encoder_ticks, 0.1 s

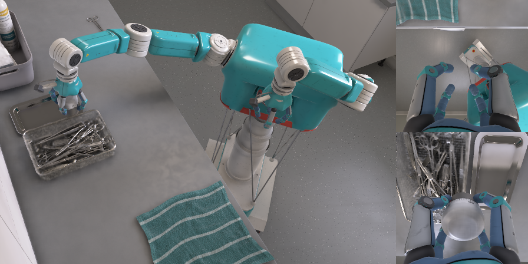R joints 91 82 -64 42 -94 105 -25, 485 -661 1025, 7 -7 -100, -99 -9 -7, 56, tips 0 -34 123, 36 0 123, 0 36 123, -34 0 123. L joints 134 18 -68 46 -62 115 -24, 417 -40 1175, 0 0 -100, 0 -100 0, 46, tips 0 30 123, 30 0 123, 0 -30 123, -30 0 123. Torso joints 320. Camera 1190 -159 2030, -60 -6 -80, -27 95 13
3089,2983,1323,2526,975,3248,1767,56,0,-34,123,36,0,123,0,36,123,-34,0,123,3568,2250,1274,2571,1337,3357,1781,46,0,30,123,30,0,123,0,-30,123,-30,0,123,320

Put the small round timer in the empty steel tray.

3095,2970,1310,2416,950,3233,1695,41,0,-17,118,12,0,115,0,11,114,-10,0,114,3568,2250,1274,2572,1337,3357,1781,46,0,29,123,30,0,123,0,-30,123,-30,0,123,320
